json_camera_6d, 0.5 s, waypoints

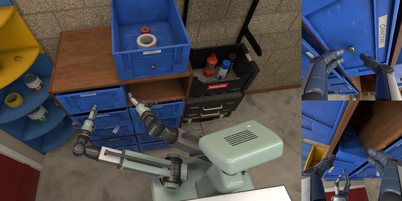R -74 -6 997, -37 -51 78, 62 48 62, 77, tips 0 -48 145, 12 47 146, -12 47 146. L -326 54 1099, 13 -77 62, 32 -56 -76, 37, tips 0 28 146, 12 -26 147, -12 -26 147. Camera 2017, -4 -55 -84
{"right": {"position": [-0.074, -0.006, 0.997], "rotation": [0.687, -0.714, -0.135, 0.622, 0.483, 0.616], "gripper": 0.077, "thumb": [0.000, -0.048, 0.145], "index": [0.012, 0.047, 0.146], "middle": [-0.012, 0.047, 0.146]}, "left": {"position": [-0.326, 0.054, 1.099], "rotation": [-0.938, -0.299, -0.177, 0.322, -0.559, -0.764], "gripper": 0.037, "thumb": [0.000, 0.028, 0.146], "index": [0.012, -0.026, 0.147], "middle": [-0.012, -0.026, 0.147]}}

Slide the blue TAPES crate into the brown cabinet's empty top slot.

{"right": {"position": [-0.074, -0.005, 0.997], "rotation": [0.688, -0.713, -0.134, 0.621, 0.484, 0.617], "gripper": 0.078, "thumb": [0.000, -0.048, 0.145], "index": [0.012, 0.047, 0.146], "middle": [-0.012, 0.047, 0.146]}, "left": {"position": [-0.331, 0.025, 1.118], "rotation": [-0.935, -0.307, -0.180, 0.329, -0.557, -0.763], "gripper": 0.038, "thumb": [0.000, 0.028, 0.146], "index": [0.012, -0.027, 0.147], "middle": [-0.012, -0.027, 0.147]}}
